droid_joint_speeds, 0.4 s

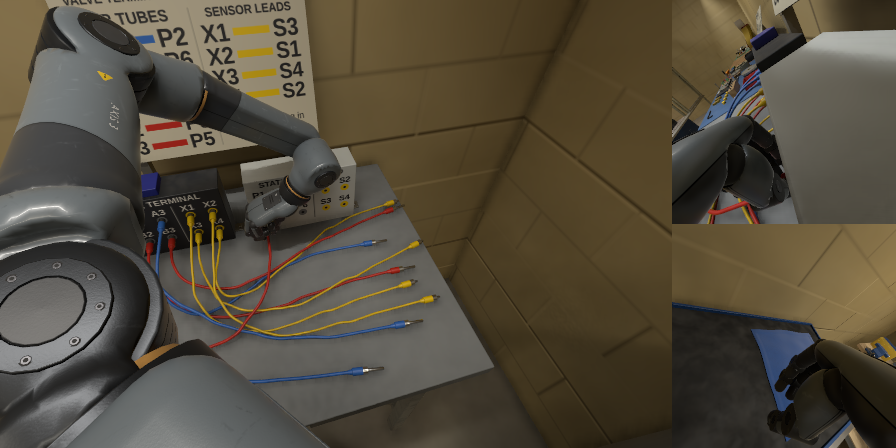R joints 101 128 -94 130 -108 103 -75, 348 -452 276, -1 1 -100, 3 -100 -1, 23, tips 17 27 123, 25 66 124, 6 66 125, -13 40 67. L joints 87 78 -120 89 -89 88 -11, 418 448 54, 2 13 -99, 80 -60 -6, 7, tips 16 -36 124, 25 -60 125, 6 -59 125, -13 -40 60. Torso joints 717. Base. Head 35 48. Camera 115 45 610, 55 38 -74, 57 -82 0

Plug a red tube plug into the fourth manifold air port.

[0.00, -0.01, 0.00, 0.00, 0.00, 0.00, 0.00, 0.77, 0.000, 0.000, 0.000, 0.000, 0.000, 0.000, 0.000, 0.000, 0.000, 0.000, 0.000, 0.000, -0.01, -0.01, 0.01, -0.06, 0.01, 0.00, -0.04, 1.00, 0.000, 0.000, 0.000, 0.000, 0.000, 0.000, 0.000, 0.000, 0.000, 0.000, -0.005, -0.008, 0.000, 0.000, 0.000, 0.000, 0.00, 0.00]
